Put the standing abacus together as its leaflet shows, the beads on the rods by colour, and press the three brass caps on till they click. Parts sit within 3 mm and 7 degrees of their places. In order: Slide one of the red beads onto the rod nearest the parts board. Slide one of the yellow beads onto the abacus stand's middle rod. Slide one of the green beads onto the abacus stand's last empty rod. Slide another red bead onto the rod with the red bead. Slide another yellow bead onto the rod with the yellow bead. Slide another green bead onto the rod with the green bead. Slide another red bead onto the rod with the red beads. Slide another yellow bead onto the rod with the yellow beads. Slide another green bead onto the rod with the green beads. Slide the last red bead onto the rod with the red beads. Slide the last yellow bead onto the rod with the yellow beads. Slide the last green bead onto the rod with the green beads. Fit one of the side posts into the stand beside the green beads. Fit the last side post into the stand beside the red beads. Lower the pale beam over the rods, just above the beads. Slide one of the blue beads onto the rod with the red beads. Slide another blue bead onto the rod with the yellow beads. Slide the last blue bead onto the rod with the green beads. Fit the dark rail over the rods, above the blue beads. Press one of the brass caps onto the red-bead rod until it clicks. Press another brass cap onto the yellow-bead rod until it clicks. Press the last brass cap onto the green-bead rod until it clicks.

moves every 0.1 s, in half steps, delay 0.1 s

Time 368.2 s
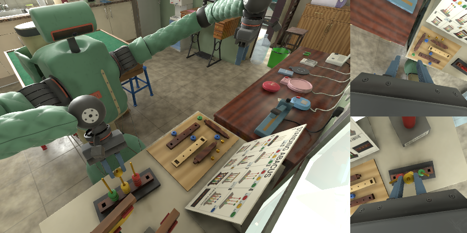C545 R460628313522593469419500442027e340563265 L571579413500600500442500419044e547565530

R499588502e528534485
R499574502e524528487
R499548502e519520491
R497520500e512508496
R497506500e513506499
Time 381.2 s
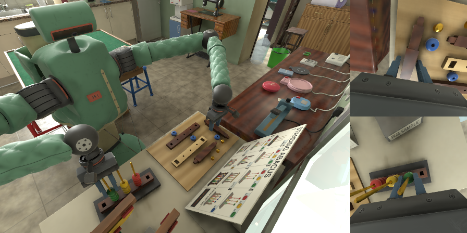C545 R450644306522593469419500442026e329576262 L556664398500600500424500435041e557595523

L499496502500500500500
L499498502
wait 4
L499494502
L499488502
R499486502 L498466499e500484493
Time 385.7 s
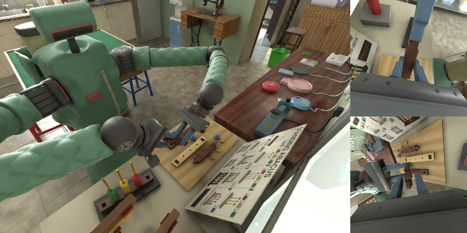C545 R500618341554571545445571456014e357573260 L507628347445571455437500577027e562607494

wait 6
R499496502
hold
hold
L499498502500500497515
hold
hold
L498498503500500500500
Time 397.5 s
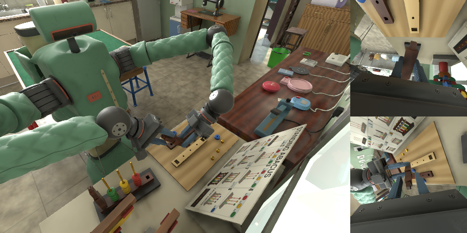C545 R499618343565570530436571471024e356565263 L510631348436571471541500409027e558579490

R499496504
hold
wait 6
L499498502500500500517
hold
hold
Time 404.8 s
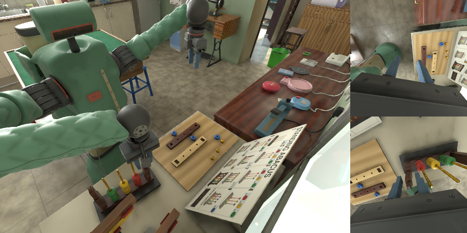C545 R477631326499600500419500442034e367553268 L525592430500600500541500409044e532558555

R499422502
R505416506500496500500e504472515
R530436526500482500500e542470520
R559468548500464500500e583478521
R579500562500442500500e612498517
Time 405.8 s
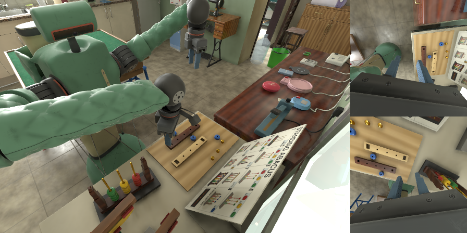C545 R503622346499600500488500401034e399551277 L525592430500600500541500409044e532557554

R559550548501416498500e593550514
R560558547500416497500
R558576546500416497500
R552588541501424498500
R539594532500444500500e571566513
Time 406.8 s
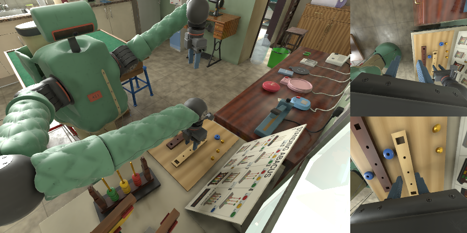C545 R522655361500600500569500428034e427572282 L525592430500600500541500409044e532557554

hold
hold
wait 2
R497496498
hold
hold
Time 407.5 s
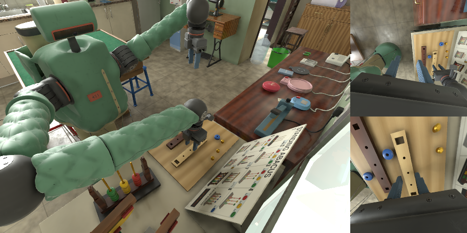C545 R522655361500600500569499428034e428573281 L526592430500600500541500409044e532557554

hold
R498498499500500500513
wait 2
R497496500
R497504500
R494518501
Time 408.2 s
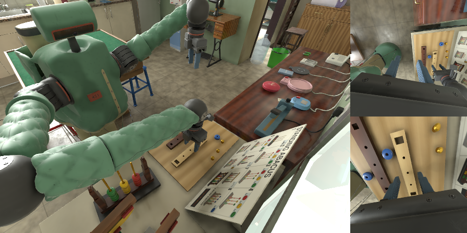C545 R522655361500600500569500428047e428573281 L526592430500600500541500409044e532557554

R494530501
R496530502
R497528500
R497524500
R497518500
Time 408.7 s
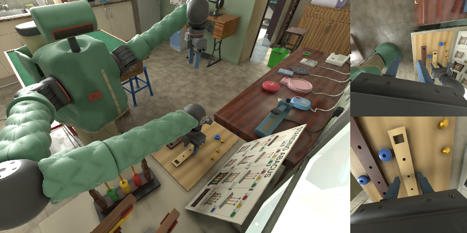C545 R522662361500600500569500428047e429576281 L526592430500600500541500409044e532557554

R497508500
hold
hold
R497496500500500500460
R498496499500500500460
R498496499500500500460
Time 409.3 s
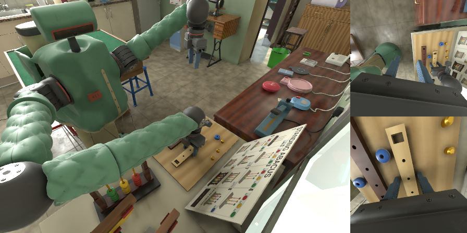C545 R522664361500600500569500428047e429578281 L525592430500600500541500409044e532557554

hold
R497498500500500500490
R497498500500500500490
R497498500500500500490
hold
R497496500
R497492500
R497482500
R497458500
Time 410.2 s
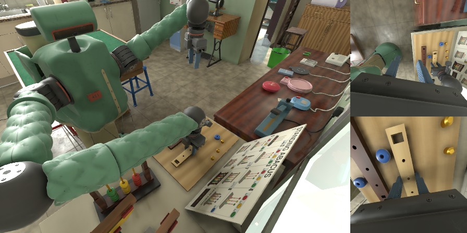C545 R522664361500600499569500428034e429578281 L526592430500600500541500409044e532557554

R493432500e490472503
R477404498e474456499
R455390498500502500500e459450493
R433388495500504500500e440448485
R416396488502506501500
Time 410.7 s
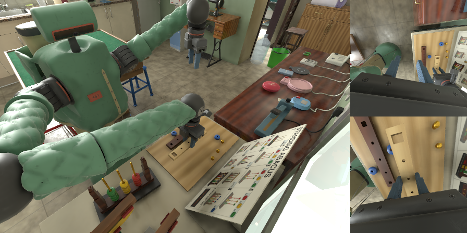C545 R518646361500600499569499427034e423568280 L526592430500600500541500409044e532557554

R406408481502506501500
R400416472500508500500
R396426464499508502500e401478470
R393432454500508503500e392484469
R394440446500506503500e387494470
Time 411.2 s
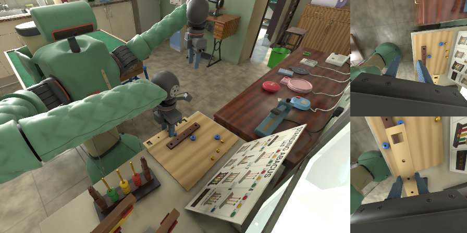C545 R495623355501600499564499423034e399558273 L525592430500600500541500409044e532557554

R397446438502506501500e383508469
R402456427500506500500e380520470
R405462416499506502500e377528473
R410472408499506502500e380538477
R418482404e386548479
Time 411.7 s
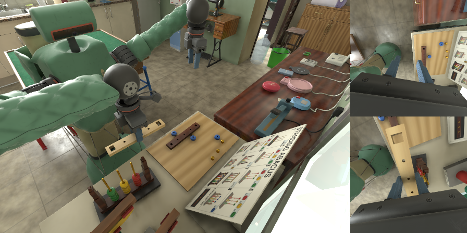C545 R469611338501600500560499420034e366559266 L525592430500600500541500409044e532558555

R435498411e408546485
R453512424
R477522457499502502500
R491522484
R498514499
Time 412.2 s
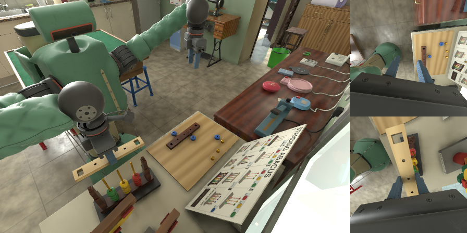C545 R455611319500600500559500419034e344570262 L525592430500600500541500409044e532558555

hold
hold
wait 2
R499498502
R500500503
hold
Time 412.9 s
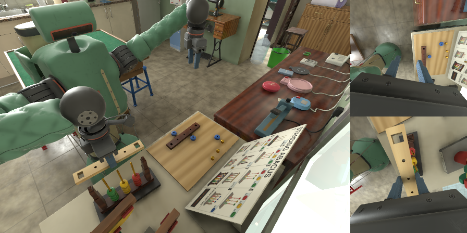C545 R455613318500600500558500419034e343571262 L525592430500600500541500409044e532558554

hold
hold
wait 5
R509502487
R518508474
R519512472
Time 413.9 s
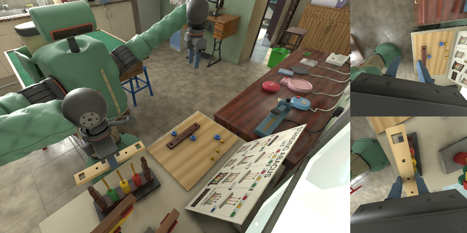C545 R457614317500600500558500419034e344571261 L525592430500600500541500409044e532558554

R511510484
R505510493
R500512500e506500499
R497518500
R497520500
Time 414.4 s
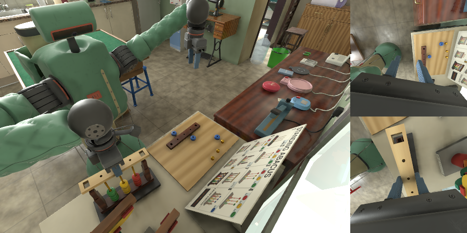C545 R459618313500600500558500419034e345572261 L525592430500600500541500409044e532558555

R497526500
R499528502
R499532502
R499534502
R497540500
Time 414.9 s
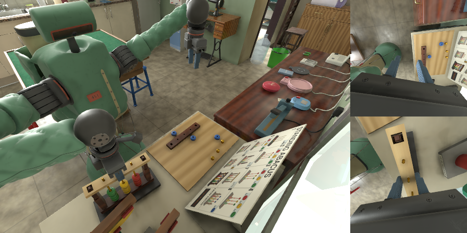C545 R459626313500600500558500419034e345575260 L525592430500600500541500409044e532558554

R497544500e510514497
R499538502
R499526502
hold
hold
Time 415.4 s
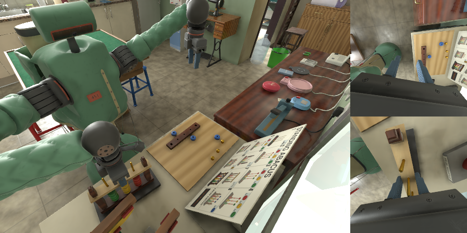C545 R459636313500600500558500419034e345579259 L525592430500600500541500409044e532558555

hold
R497498500
R497498500500500500510
hold
hold
hold
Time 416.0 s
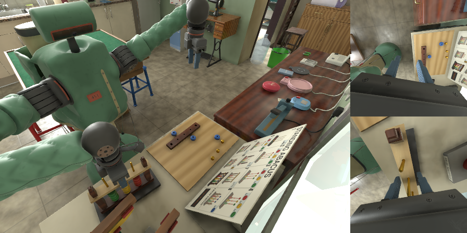C545 R459635313500600500558500419044e345579259 L525592430500600500541500409044e532558555

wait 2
R500494500
R499472502
R499446502
R499418502e507470507
R499404504e510462510
R513420524500496500500e530462509
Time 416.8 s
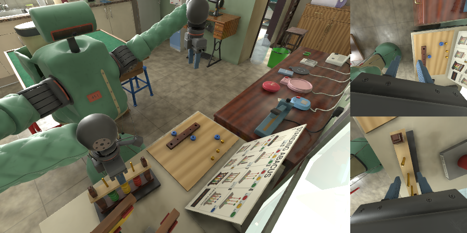C545 R459626313500600500558500419044e345576260 L525592430500600500541500409044e532558555

R527450548500490500500e558464508
R547478579499476502500e595462510
R561494601500462500500e616464513
R568510616500448500500e632472517
R566518615500442500500e636484519
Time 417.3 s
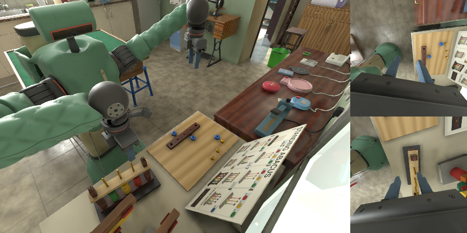C545 R468615328500600499570500429044e361565263 L525592430500600500541500409044e532558554

R563526612501436498500e637494525
R563534612501430498500e639502529
R564540611501428498500e641512533
R564546608502430501500e640522537
R560554603503436500500e632534538
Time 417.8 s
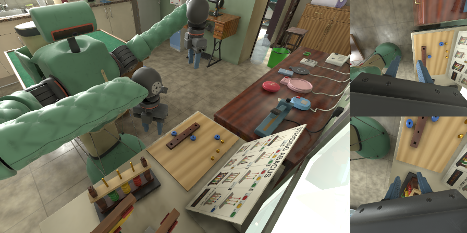C545 R485622357500600499598500479044e395562270 L525592430500600500541500409044e532558555

R557564601501438498500e628540543
R552576593501446498500e620546545
R548586582501454498500e610552545
R533586557501472498500
R520582538501486498500
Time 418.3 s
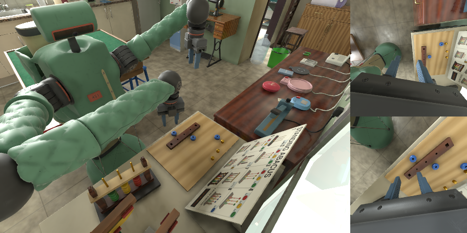C545 R500640382499600499596501529044e426571281 L526592430500600500541500409044e532557554

R507560515
R499542504
R498518499
hold
hold
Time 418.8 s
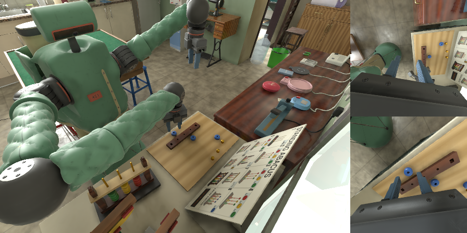C545 R503655387500600500594500535044e434579284 L525592430500600500541500409044e532557554

hold
hold
hold
R496496499
R494496498
hold
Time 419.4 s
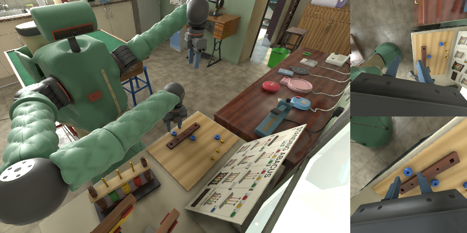C545 R503655387500600500594500535044e434579284 L526592430500600500541500409044e532557554

hold
hold
R498512499500500500497
R497526500
R497534500
R497528500e510520502
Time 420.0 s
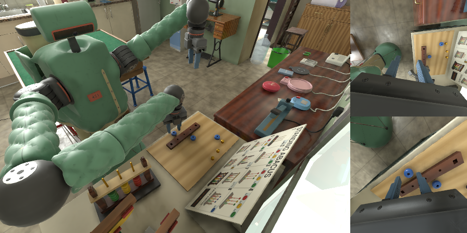C545 R503658387500600500594500535041e434581283 L526592430500600500541500409044e532557554

R497526500e509516501
R497522500
hold
R498502499
hold
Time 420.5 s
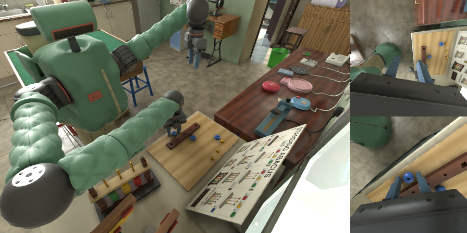C545 R503664387500600500594500535041e435583283 L526592430500600500541500409044e532557554

R497498500
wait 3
R497498500
hold
hold
R497498500500500500460
hold
hold
R498496499
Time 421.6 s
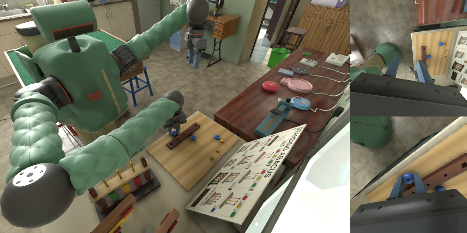C545 R503664387500600500594500535027e435584283 L526592430500600500541500409044e532557554

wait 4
R497494500
R497488500
R497468500
R497442498
R492412487500498500500
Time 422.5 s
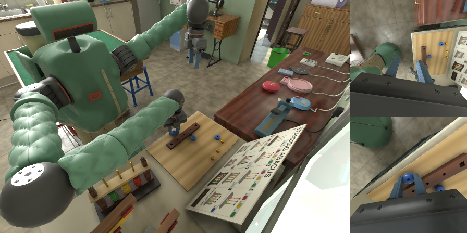C545 R503662387500600500594500535027e435582284 L526592430500600500541500409044e532557554

R482390470500494500500e456452486
R472382449500492500500e433450473
R462388432500490500500e417462462
R455402417500488500500e411480457
R450414407499486502500e403490454
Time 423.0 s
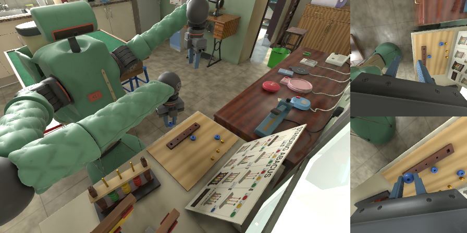C545 R497633375501600500591500541027e415569276 L525592430500600500541500409044e532557554

R448424400499486502500e399496456
R446432396500486500500e392500459
R442442394500486500500e391510460
R438448386499486502500e388522461
R438458386499488502500e394528467
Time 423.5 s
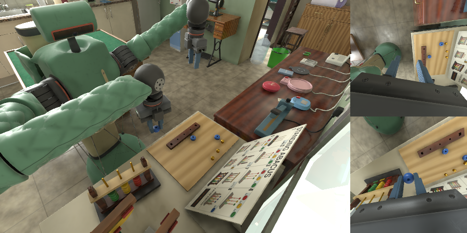C545 R485617352501600500586499551027e392569267 L526592430500600500541500409044e532558554

R439470382499490502500e390528472
R444486392499492502500e401532477
R452502408e418534482
R468516438
R483524469
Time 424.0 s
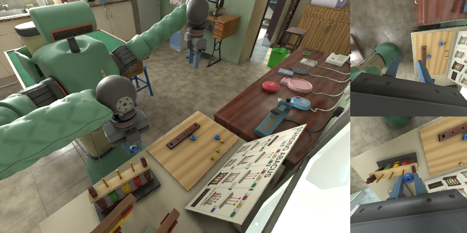C545 R471611324500600500581500558027e364576260 L525592430500600500541500409044e532558555

R493520493
R499510502
hold
hold
hold
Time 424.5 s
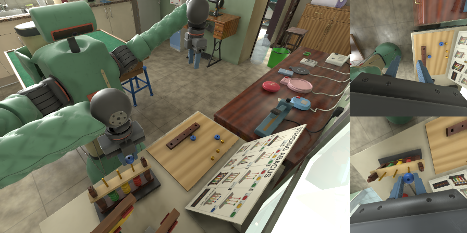C545 R469615320500600500581501558027e360579259 L525592430500600500541500409044e532558555

hold
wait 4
R497510500
R497522500
R497528500
R497528500
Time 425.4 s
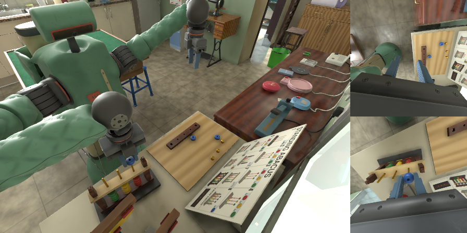C545 R469618320500600500581501558027e360580258 L525592430500600500541500409044e532558555

R497544500
R498556499e503524495
R498552499e503522495
R498538499e503520495
R498520499e502510497
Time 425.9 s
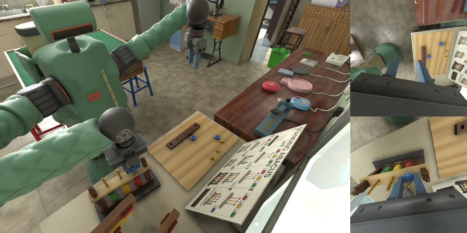C545 R469630320499600500581501558027e360584257 L525592430500600500541500409044e532558555

Re506506499
hold
hold
R500498500500500500510
hold
hold
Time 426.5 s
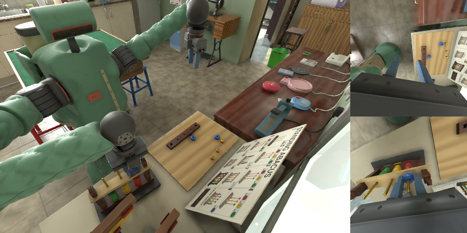C545 R469632320500600500581500558030e360586257 L525592430500600500541500409044e532558555

hold
R497492500
R496472502
R496450502
R499426502e508472506
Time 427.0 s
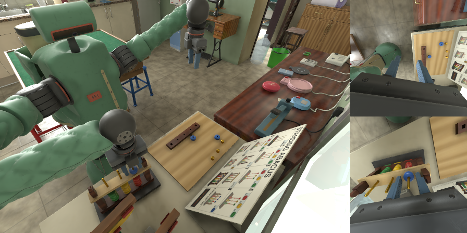C545 R469628320500600500581500558037e360584257 L525592430500600500541500409044e532558555

R504416505e514466508
R522432525e542466510
R544460548e572470512
R567486571e605472517
R584500586e625474524
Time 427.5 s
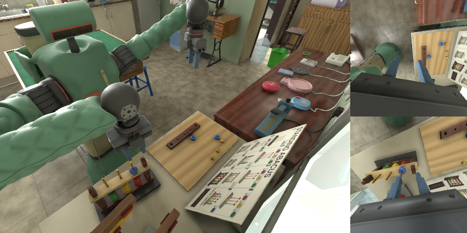C545 R475614326500600500581500558037e367577260 L525592430500600500541500409044e532558555

R590512595e635480531
R588520593e631488536
R585528591e626496539
R583534587e622504542
R581540586e620510545
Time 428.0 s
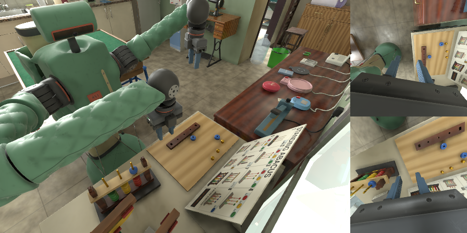C545 R498620350499600500581501558037e399571268 L526592430500600500541500409044e532558554

R581546583e615516549
R579556582e613524552
R576566580e607530553
R569574573
R561586562
